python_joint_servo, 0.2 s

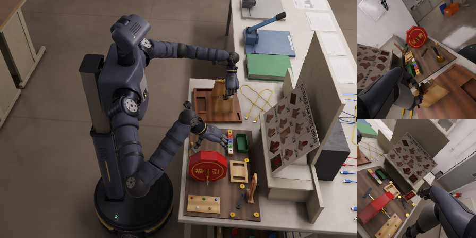R joints 46 69 -16 128 77 -93 30, 442 -301 408, 0 0 -100, 97 26 0, 96, tips 15 -12 123, 21 106 124, 4 106 125, -13 107 122, -28 104 102. L joints 48 44 -43 69 98 -84 -78, 556 284 162, -1 -6 -100, -2 100 -6, 9, tips 15 -30 124, 15 -64 126, 7 -45 63, -10 -43 56, -22 -42 51. Torso joints 758. Base. Camera 354 -1231 1535, -4 69 -73, 100 7 2
right.servo_j([0.803, 1.204, -0.273, 2.236, 1.350, -1.620, 0.520])
right.gripper.move(0.096)
right.move_thumb(0.015, -0.012, 0.123)
right.move_index(0.021, 0.106, 0.124)
right.move_middle(0.004, 0.106, 0.125)
right.move_ring(-0.013, 0.107, 0.122)
right.move_little(-0.028, 0.104, 0.102)
left.servo_j([0.846, 0.776, -0.752, 1.205, 1.706, -1.466, -1.360])
left.gripper.move(0.009)
left.move_thumb(0.015, -0.030, 0.124)
left.move_index(0.015, -0.064, 0.126)
left.move_middle(0.007, -0.045, 0.063)
left.move_ring(-0.010, -0.043, 0.056)
left.move_little(-0.022, -0.042, 0.051)
torso.move(0.758)
base.move(0.000, 0.000, 0.000)

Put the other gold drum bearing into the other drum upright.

right.servo_j([0.804, 1.204, -0.273, 2.237, 1.351, -1.621, 0.522])
left.servo_j([0.881, 0.752, -0.791, 1.183, 1.657, -1.489, -1.289])
left.gripper.move(0.000)
left.move_thumb(0.016, -0.044, 0.121)
left.move_index(0.017, -0.050, 0.122)
